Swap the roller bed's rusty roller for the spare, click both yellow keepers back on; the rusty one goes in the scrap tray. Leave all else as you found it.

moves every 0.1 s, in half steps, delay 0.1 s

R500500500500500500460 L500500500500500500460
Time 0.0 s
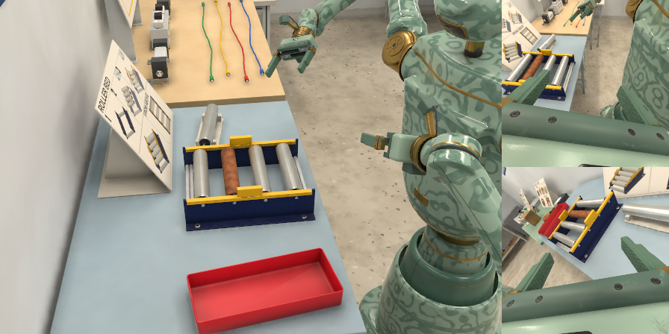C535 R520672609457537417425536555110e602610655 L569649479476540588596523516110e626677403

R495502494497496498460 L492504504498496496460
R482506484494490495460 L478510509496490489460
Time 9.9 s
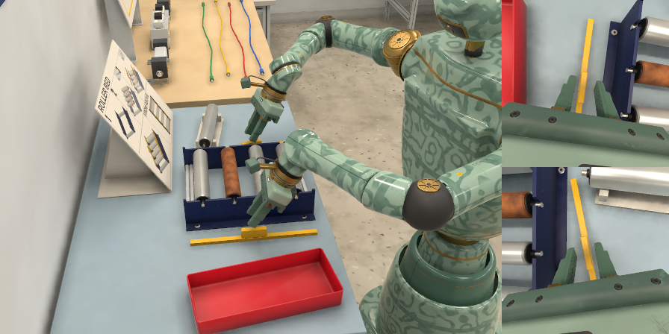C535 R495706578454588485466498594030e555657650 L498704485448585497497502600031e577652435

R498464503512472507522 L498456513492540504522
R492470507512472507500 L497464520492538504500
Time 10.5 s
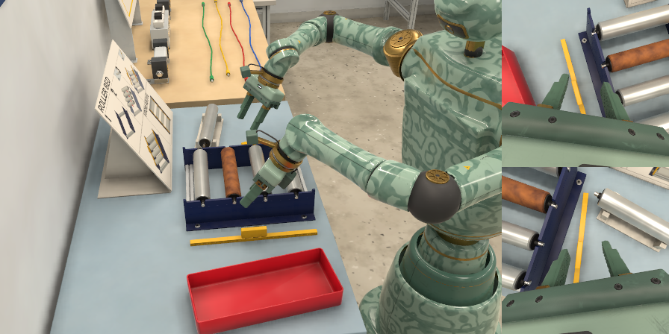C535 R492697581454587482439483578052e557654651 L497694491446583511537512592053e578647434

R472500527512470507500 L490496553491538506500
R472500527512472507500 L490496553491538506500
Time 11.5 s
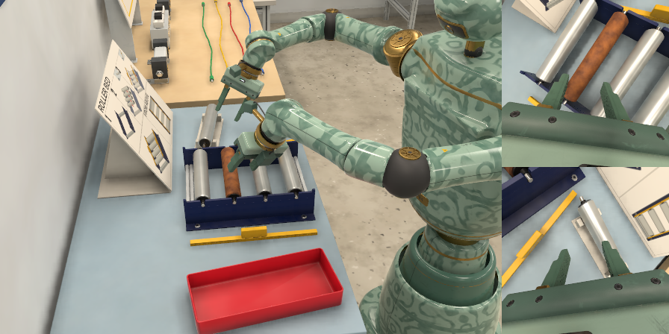C535 R478697594454586478413462531052e558653652 L492693518455583533585528544053e570647452

R473500525512472507500 L493498550492538504500
R476500522511476506500 L493498545494534505500
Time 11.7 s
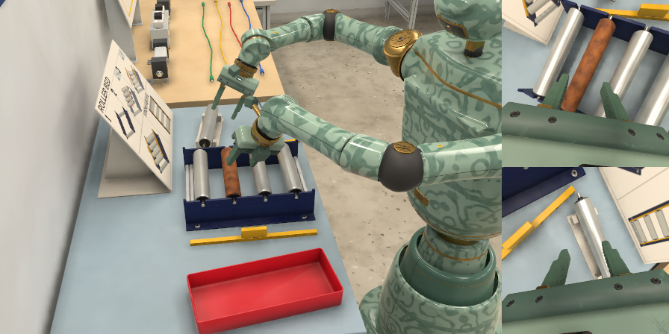C535 R475697597455586477411459520052e558653652 L491693524459584536590531531053e569647457

R482500517509482504500 L497498538494526505500
R491498508505490504500 L499498522496516502500
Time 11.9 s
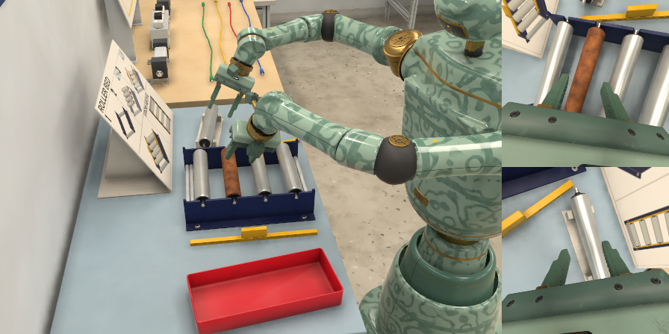C535 R472698599455586476410456510052e557654651 L490693529462584539593533518053e568647462

R498498503 L500498507499506502500
hold
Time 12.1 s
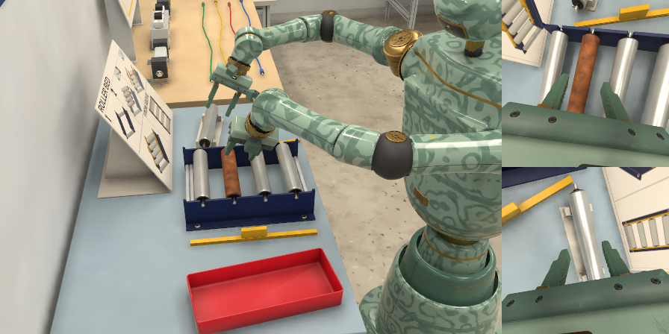C535 R471698600456586476411455505052e557654651 L490693531464584540593534511053e567647465

hold
hold
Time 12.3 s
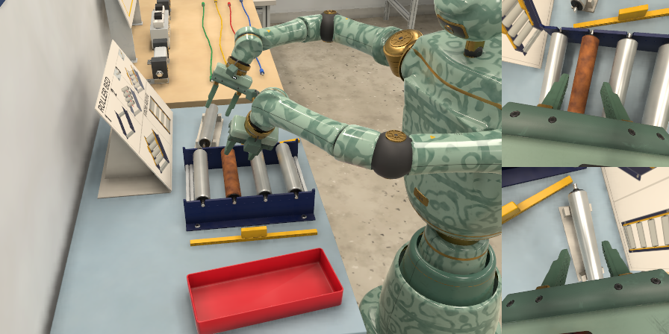C535 R471698600455586476411455505052e557654651 L490693531464584541593534511053e567647465

hold
R497508500 L497508498
R490518500 L492520497
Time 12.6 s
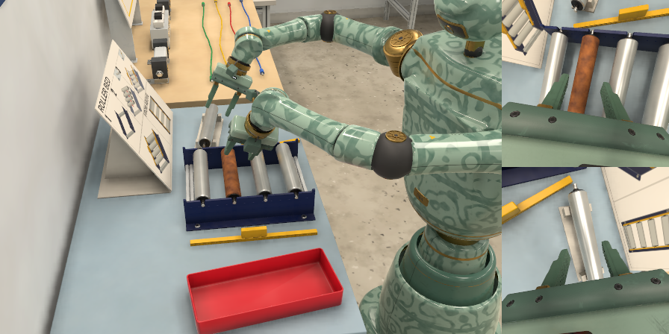C535 R471698600455586476411455505052e557654651 L490693531464584541593535511053e567647465

R480538500 L485540496497500500500
R472550501 L478554496496500502500
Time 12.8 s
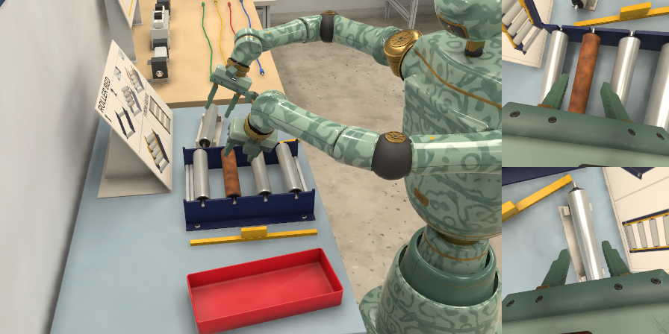C535 R470699600455586476411455505052e556654651 L489695531464584541593535511053e567648466

R472552501 L480554497
R477544500 L482544497
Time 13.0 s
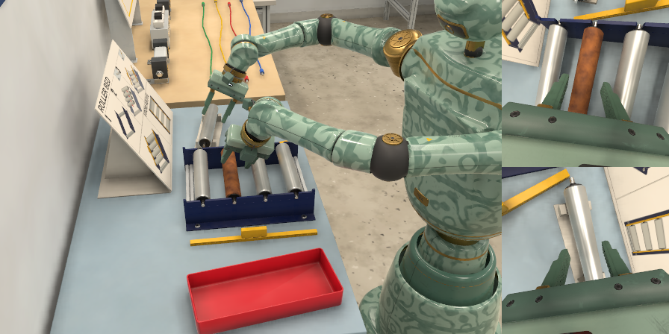C535 R467705601455586476411455505052e554657649 L487700531464584539593535511053e567651469

R486532499e486504489 L488532496
R492520501e492502494 L491522498
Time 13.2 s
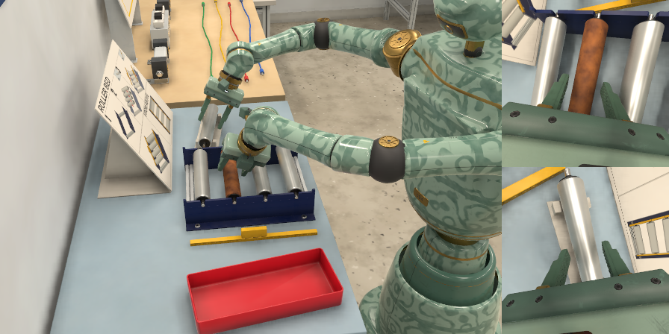C535 R464710601455586476411455505052e553659647 L485705530464585539593535510053e567654471

R496508502
hold
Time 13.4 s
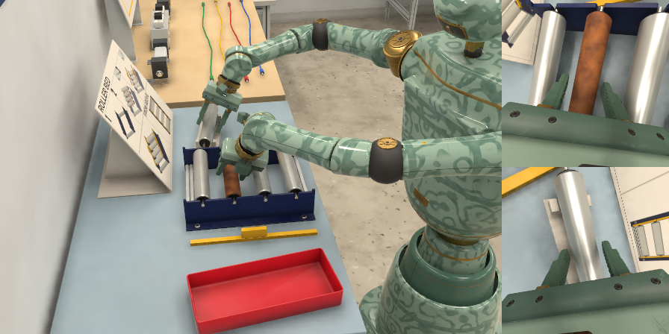C535 R463712601455586476411455505052e552659646 L484708530464584539593535511053e567656473

hold
R500498500500500500460 L500500500499500502460
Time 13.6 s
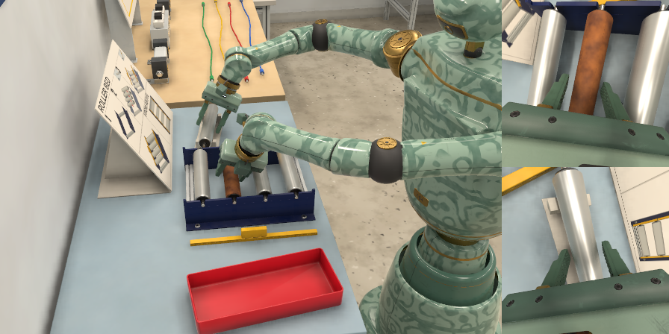C535 R463712601455586476411455505052e552659646 L484708530464584539593535511053e567656473

R500498500500500500460 L500500500499500502460
R501498498500500500460 L501498498500500500460
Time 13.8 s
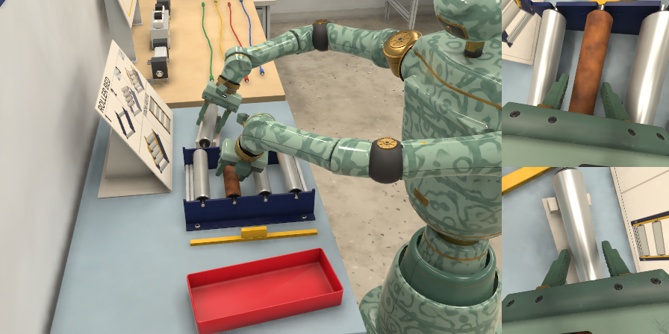C535 R463712601455586476411455505040e552659646 L484709530463584539593536510051e567656473

R501500498 L500498500500498500490
R501496498 L500490500500500500490
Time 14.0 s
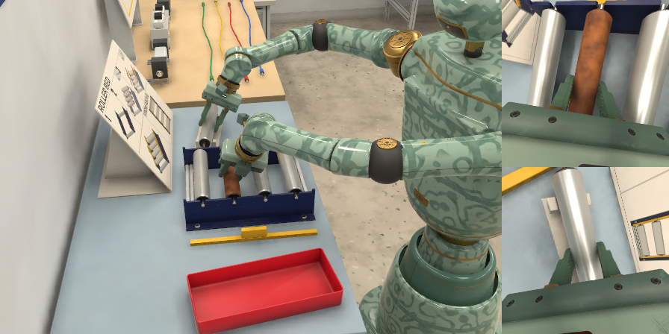C535 R463712601455586476411455505037e552659646 L484709530463585539593535510038e567656473

R501490498 L500478500500500500490
R500480500 L500458500
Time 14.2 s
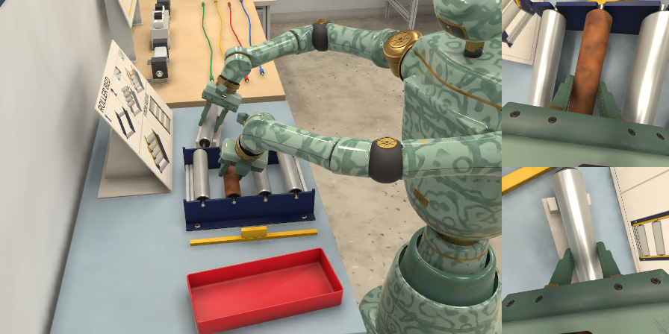C535 R463712601456586476411455505037e551659646 L484708530464585539593535510038e567656473

R502470501 L500436497502498501500
R502460501500498500500 L502430494503488500500
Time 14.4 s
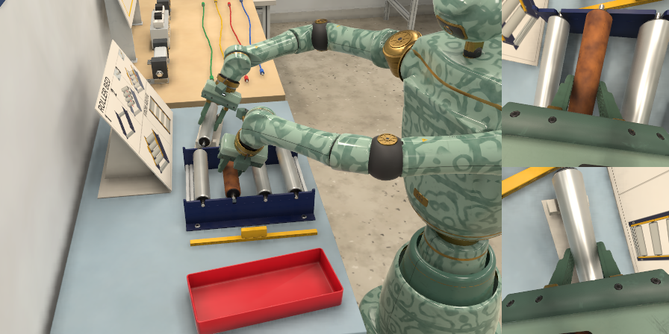C535 R462710601456586476411455505037e551659646 L484703530463585539593535511038e567654473

R503448500 L505436486505476496500
R503440500501498498500 L507454468508466496500
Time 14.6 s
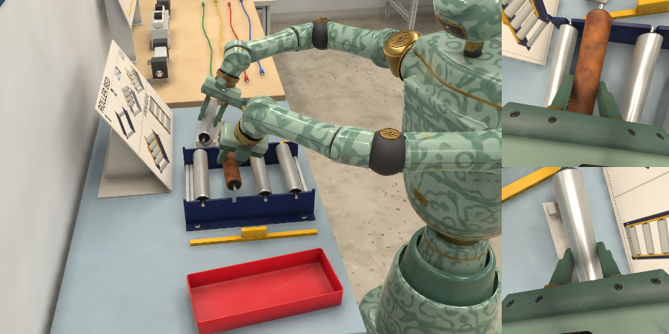C535 R463705601456586476410456504037e551657647 L484695529461584537592534519038e567648470

R502432497502498497500 L514476445509462494500
R506436482502496494500 L519494429509462494500
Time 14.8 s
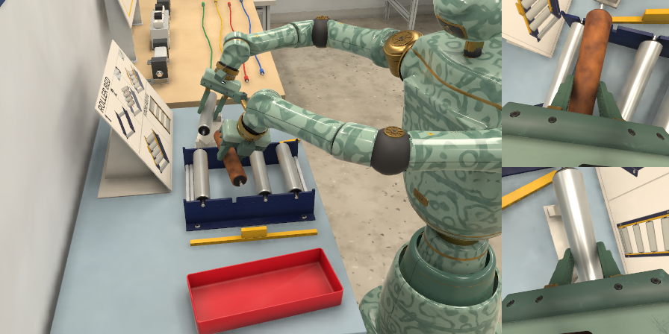C535 R463700601457587476410456503037e551656647 L484692525458584534590533530038e567646468

R512446464502496494500 L520500424509464494500
R517464448502496494500 L520498424508464493500
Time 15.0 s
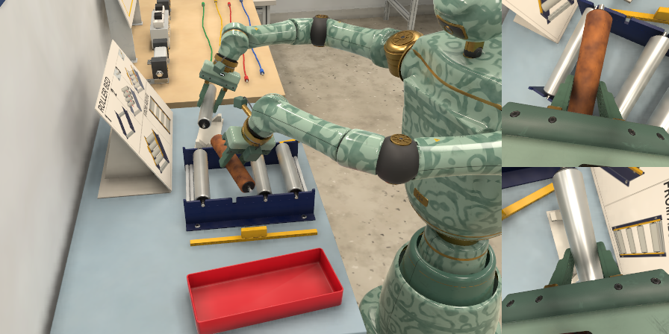C535 R463694598459588476409458502037e550655646 L486692518455584531585530543038e568645459

R520480437502496494500 L520498424508462493500
R522492431501496496500 L520498424506462495500
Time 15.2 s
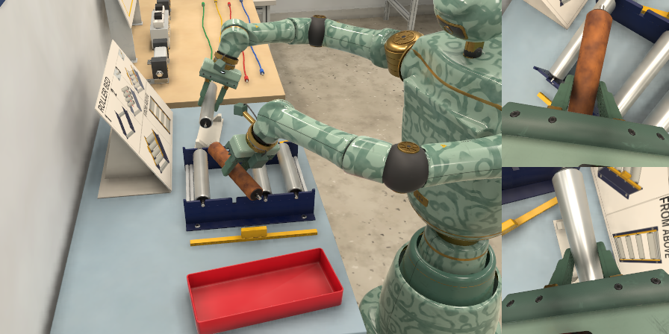C535 R465691593461589476408460500037e548654644 L488692510453584527580527554038e570645452

R523498430501496496500 L520500424506462495500
R522498431501496496500 L520498424509462494500
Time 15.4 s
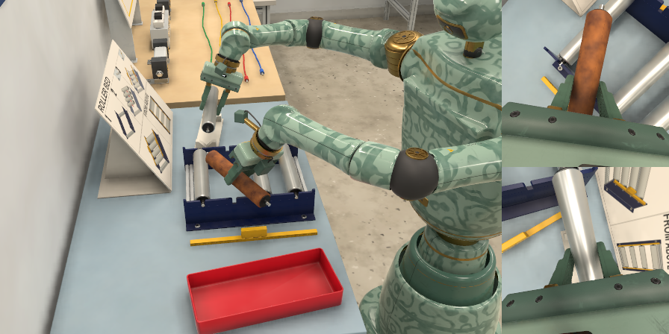C535 R468691584464590476407462499037e544655640 L490692500451584521569523568038e573644443

R521496433501496496500 L518498426509462494500
R522496431501496496500 L520498424508462493500e524504455
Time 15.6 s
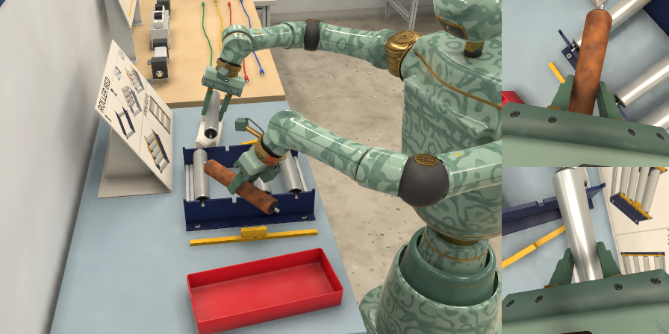C535 R469691578465591476407464498037e543655638 L491692494450584518562520576038e575643440

R522496431502496497500 L520498427506464495500e523504460
R522498431502496497500 L520498427508462496500
